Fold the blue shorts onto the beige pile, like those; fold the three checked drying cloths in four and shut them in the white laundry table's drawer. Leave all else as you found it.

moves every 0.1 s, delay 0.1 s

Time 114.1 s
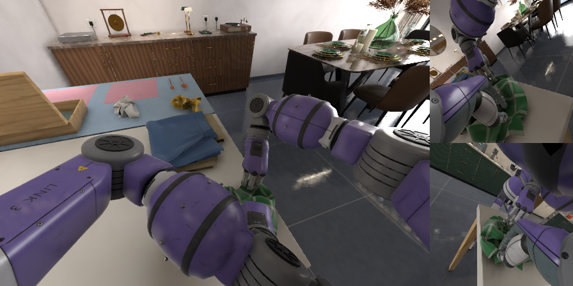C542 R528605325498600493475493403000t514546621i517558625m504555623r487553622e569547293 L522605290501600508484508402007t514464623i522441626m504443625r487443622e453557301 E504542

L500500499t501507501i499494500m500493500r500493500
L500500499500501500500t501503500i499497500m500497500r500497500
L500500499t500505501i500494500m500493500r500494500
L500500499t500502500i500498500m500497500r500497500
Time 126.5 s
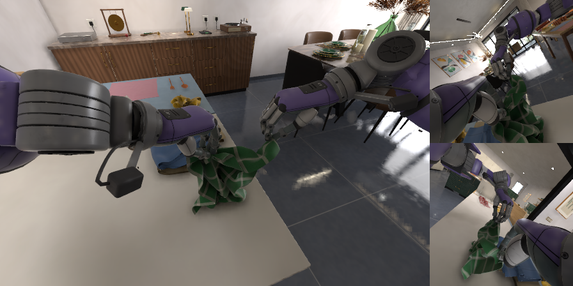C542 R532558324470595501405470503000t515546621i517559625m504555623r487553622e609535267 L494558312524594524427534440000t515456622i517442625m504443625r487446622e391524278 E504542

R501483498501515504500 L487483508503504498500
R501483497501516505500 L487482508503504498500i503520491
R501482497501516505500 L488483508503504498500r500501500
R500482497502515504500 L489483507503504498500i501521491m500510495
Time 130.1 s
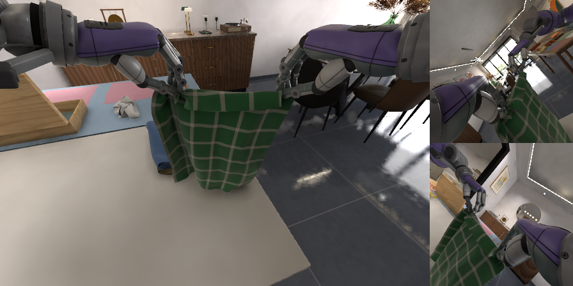C542 R530530320474586544443450565000t515546621i516559625m504554623r487553622e619522247 L480531324539586534422550462000t517455622i521441626m504445625r487448622e380521262 E504542

hold
hold
hold
hold
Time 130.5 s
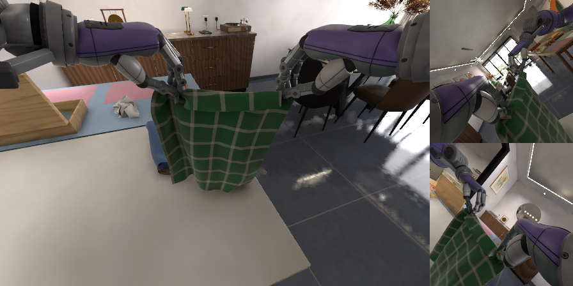C542 R530530320474586544443450565000t515546621i516559625m504554623r487553622e619522247 L480531324539586534422550462000t517455622i521441626m504445625r487448622e380521262 E504542

hold
hold
hold
hold
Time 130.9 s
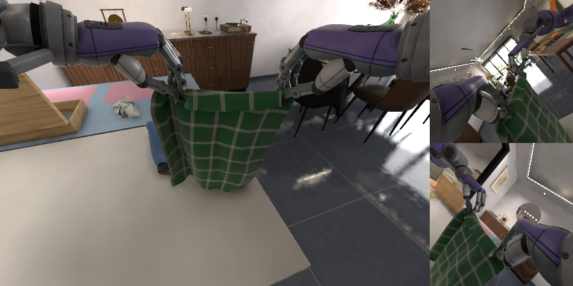C542 R530530320474586544443450565000t515546621i516559625m504554623r487553622e619522247 L480531324539586534422550462000t517455622i521441626m504445625r487448622e380521262 E504542

hold
hold
hold
hold
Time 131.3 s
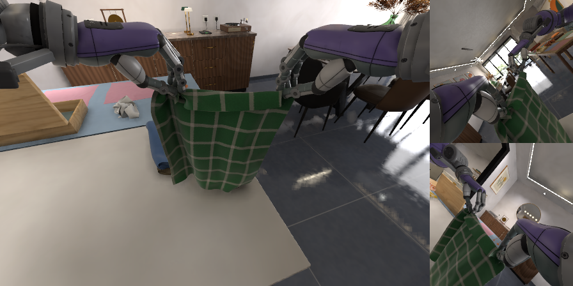C542 R530530320474586544443450565000t515546621i516559625m504554623r487553622e619522247 L480531324539586534422550462000t517455622i521441626m504445625r487448622e380521262 E504542

hold
hold
hold
hold
B495502503
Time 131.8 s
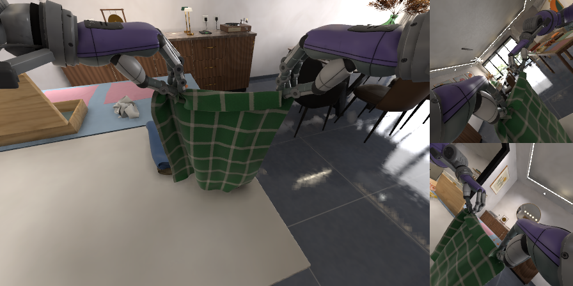C542 R530530320474586544443450565000t515546621i516559625m504554623r487553622e619522247 L480531324539586534422550462000t517455622i521441626m504445625r487448622e380521262 E504542

B487506509
B477511515
B467516521
B458519527
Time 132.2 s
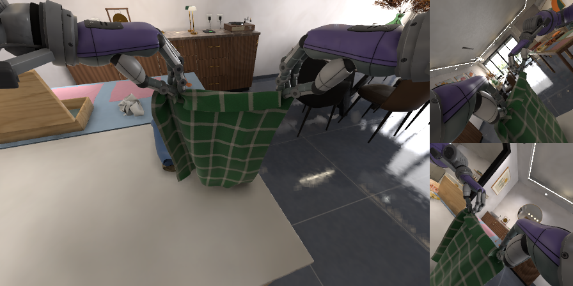C542 R530531320473586543443450565000t515546621i516559625m504554623r487553622e619521247 L480531324538586534422550462000t517455622i521441626m504445625r487448622e380521262 E504542

B451522532
B446524536
B440527539
B436528542
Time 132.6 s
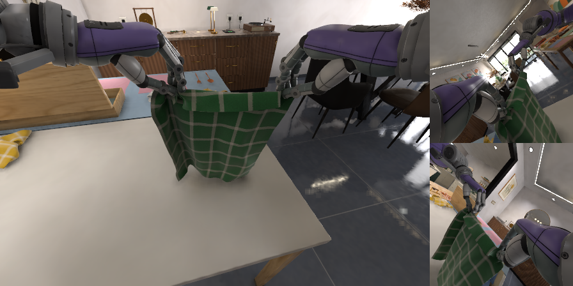C542 R530530320474586543443450565000t515546621i516559625m504554623r487553622e619521247 L480531324539586534422550462000t517455622i521441626m504445625r487448622e380521262 E504542

B436529542
B435529542
B437528541
B441526539
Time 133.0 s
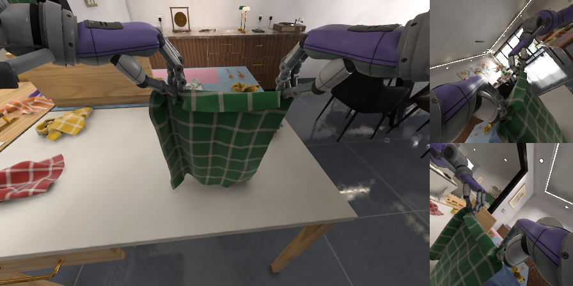C542 R530530320474586543443450565000t515546621i516559625m504554623r487553622e619522247 L480531324539586534422550462000t517455622i521441626m504445625r487448622e380521262 E504542

B445524537
R502501501 L501500501 B450522533
B458519528
B465516523
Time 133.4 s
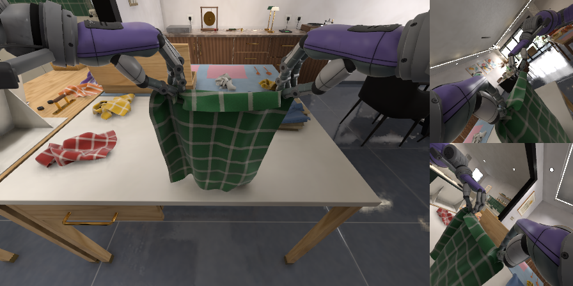C541 R530530320474586544443450565000t515546621i516559625m504554623r487553622e620522248 L480530324539586534422550462000t517455622i521441626m504445625r487448622e381521263 E504542

B475512516
B484508510
hold
hold
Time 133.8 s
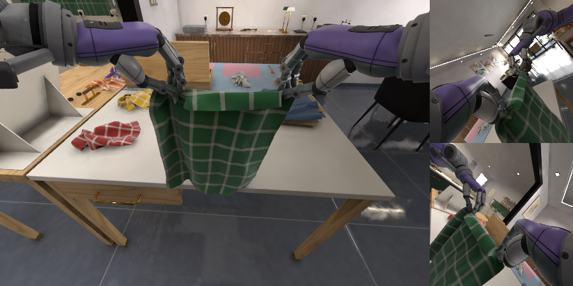C541 R530530320474586544443450565000t515546621i516559625m504554623r487553622e620522248 L480530324539586534422550462000t517455622i521441626m504445625r487448622e381521263 E504542

hold
hold
hold
hold
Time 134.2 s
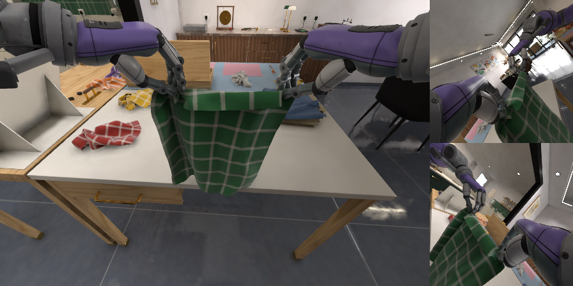C542 R530531320474586543443450565000t515546621i516559625m504554623r487553622e619522247 L480530324539586534422550462000t517455622i521441626m504445625r487448622e380521262 E504542

hold
hold
hold
hold
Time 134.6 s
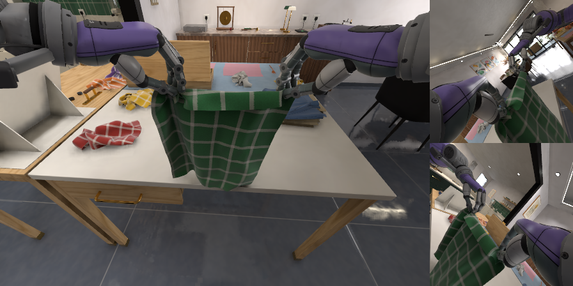C542 R530531320474586543443450565000t515546621i516559625m504554623r487553622e619522247 L480530324539586534422550462000t517455622i521441626m504445625r487448622e380521262 E504542

hold
R500503502500501500500 L500503502500499500500
R500507503500502500500 L500507503500497500500
R500511505499504500500 L499511505499495500500
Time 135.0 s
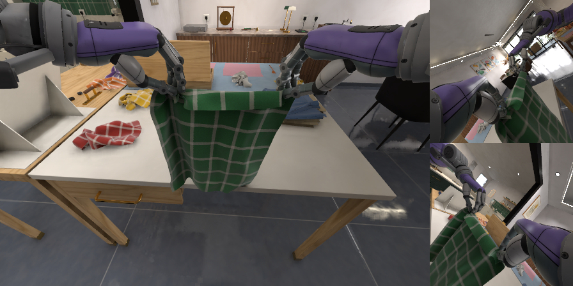C541 R530531320474586544444450566000t515546621i516559625m504554623r487553622e619522248 L480531324538586534422550462000t517455622i521441626m504445625r487448622e380521262 E504542

R500514508499505500500 L499514507499494500500
R500518510498507501500 L499518509499493500500m501510495
R501521512498508501500 L499521511499492501500
R501522513498508500500 L499521512498492501500
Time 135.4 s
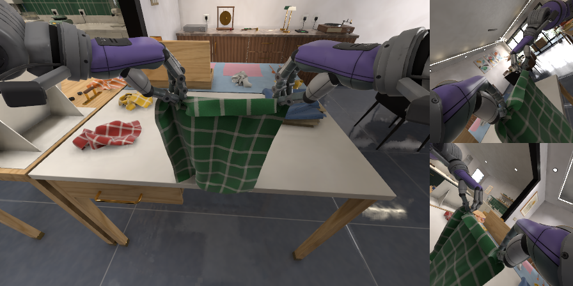C541 R530536323476587544449451570000t515546621i516559625m504554623r487553622e619523250 L479537327536586536426550455000t517455622i522441626m504444625r487448622e380522263 E504542

R501521514498507499500 L499521512498492501500
R501520514498507499500 L499521514498493501500
R501520514498506500500 L499520514499494501500
R501521515498506500500 L500520515498494501500
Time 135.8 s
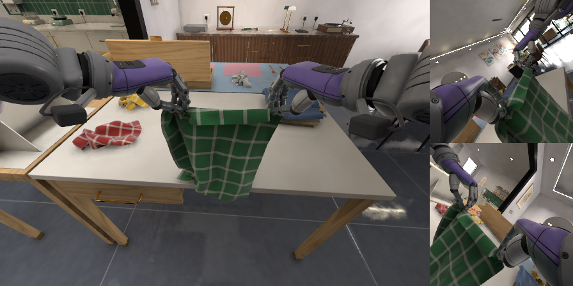C542 R530545329481588543456453577000t515546621i516559625m504554623r487553622e617526255 L479545332531588537430547446000t517455622i522441626m504444625r487448622e382524266 E504542

R501520515498506499500 L500520515498494502500
R502519516498506498500e493503513 L500520516498494502500e507501510
R502519516497506499500 L500519516498495502500e506501510
R502518517497506499500 L500518517497495502500
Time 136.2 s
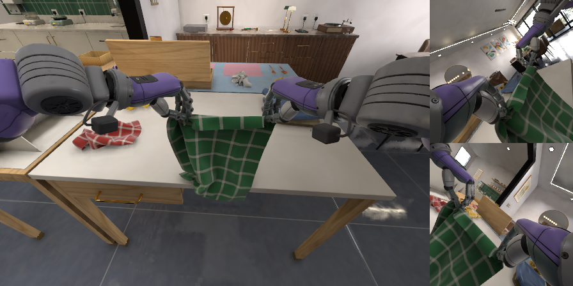C542 R530554335485590542462456581000t515546621i516559625m504554623r487553622e614529260 L479554338526589537434544439000t517454622i522441626m504444625r487448622e384526270 E504542

R502519517496506499500 L500519518497495502500
R502518517496505498500 L500518518497496503500
R501518518496505498500 L500518518496496503500r500501500
R502515516497504499500 L500515516497497503500
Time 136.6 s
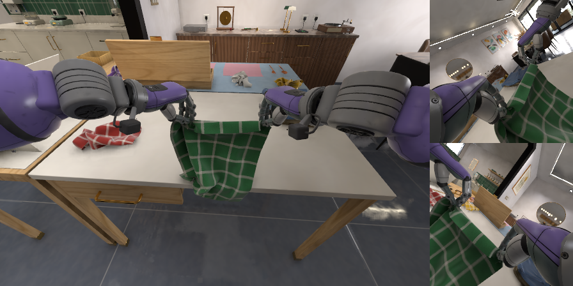C542 R531562342490592538469461586000t515546621i516559625m504554623r487553622e610532266 L480562345522591534437540434000t517454622i522441626m504445625r487448622e388527275 E504542

R502513514497503499500 L499513514497498502500
R502509510498502499500 L499509511498498502500
R502506508498502499500 L499507508
R502503504 L499503505
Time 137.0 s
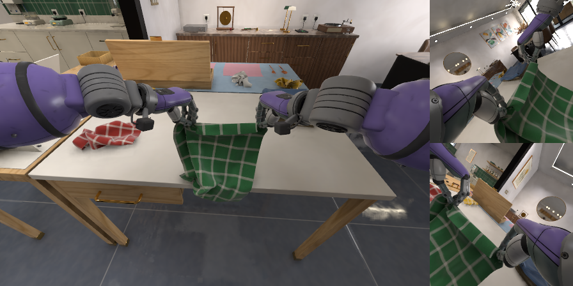C542 R531567347492594534472465589000t515546621i516559625m504554623r487553622e607533270 L480567350518593531438535430000t517454622i522441626m504445625r487449622e392529280 E504542

L499501502
hold
hold
hold
B504500500
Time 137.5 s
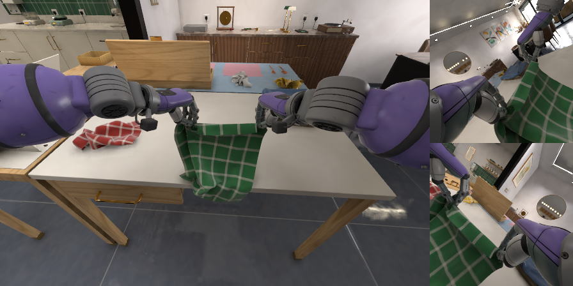C542 R531568348493594533473466590000t515546621i516559625m504554623r487553622e606534271 L480568351518594531438535430000t517454622i522441626m504445625r487449622e392529280 E504542

B514500500
B528500501
R502502504 B542500502
B554500502
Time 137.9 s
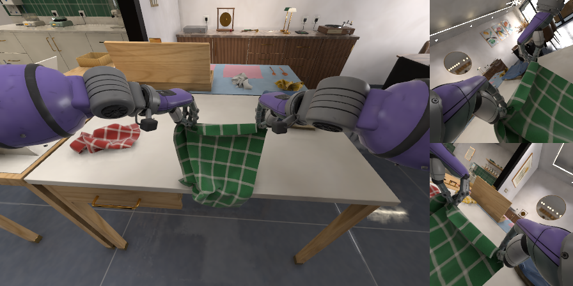C541 R531568349493594534473465590000t515546621i516559625m504554623r487553622e606534269 L480568352518593531438535430000t517454622i522441626m504445625r487449622e392529279 E504542

B560501502
B563501502
B561501502
B555500502
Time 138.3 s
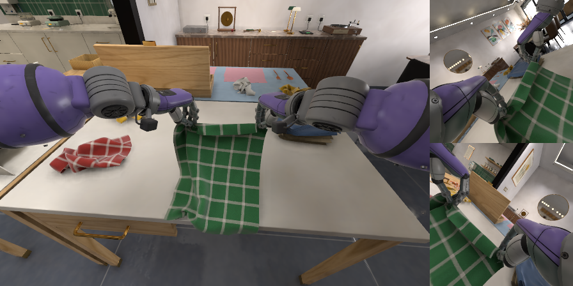C542 R531568348493594533473466590000t515546621i516559625m504554623r487553622e606534270 L480568351518594531438535429000t517454622i522441626m504445625r487449622e392529280 E504542

B547500502
B534500501
B520500501
hold
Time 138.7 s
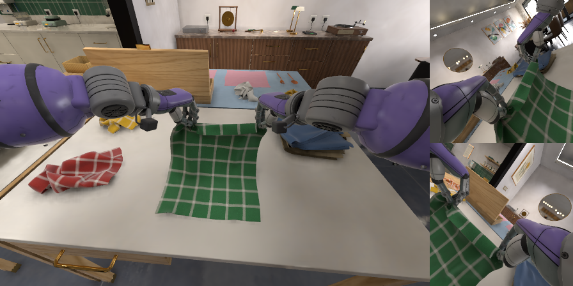C542 R531569348493594533473466590000t515546621i516559625m504554623r487553622e606534269 L480568351518594530438535429000t517454622i522441626m504445625r487449622e392529278 E504542

hold
hold
hold
hold
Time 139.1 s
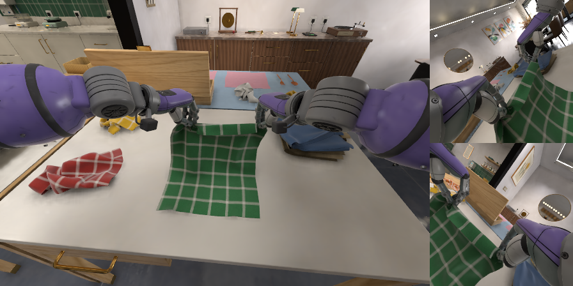C541 R531568349493594534473466590000t515546621i516559625m504554623r487553622e606534271 L480568351518593531438535430000t517454622i522441626m504445625r487449622e392529281 E504542

hold
hold
R500500500 L500500500
hold
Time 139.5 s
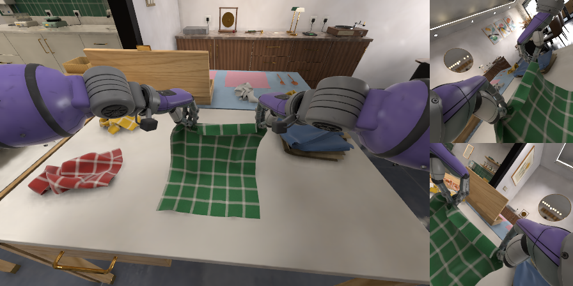C541 R531568349493594534473466590000t515546621i516559625m504554623r487553622e606534271 L480568351518593531438535430000t517454622i522441626m504445625r487449622e392529281 E504542

R501502502499500500500 L500502502
R501504504498500500500 L499504505499500501500
R501509507497499500500 L500509508497500502500
R502513510496499500500 L500512511496501502500
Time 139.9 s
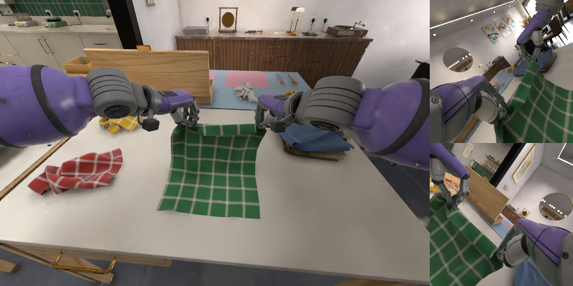C541 R531570350493595531472468591000t515546621i516559625m504554623r487553622e605534272 L480570353516594529438533429000t517454622i522441626m504445625r487449622e394529282 E504542

R503516512495499499500 L500516513495501503500
R502518514495499499500 L500519515495500503500
R502519514495499499500 L500520515495500503500
R502520514494499499500 L500520515495501504500
